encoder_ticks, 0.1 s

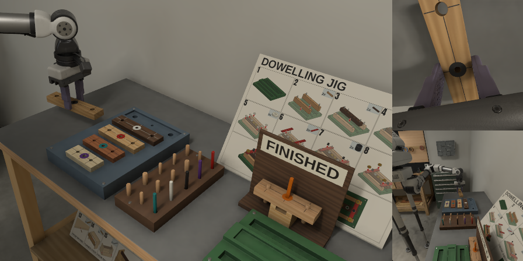R joints -72 108 89 112 72 85 49, 677 114 41, -1 0 -100, -100 -4 1, 37. Torso joints 581. Base. Camera 44 -669 571, 73 43 -54, 53 -84 5
1228,3281,3055,3317,2866,3015,2606,37,581,0,0,2048

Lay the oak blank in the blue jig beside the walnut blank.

1310,3294,3053,3286,2847,3040,2577,0,581,0,0,2048
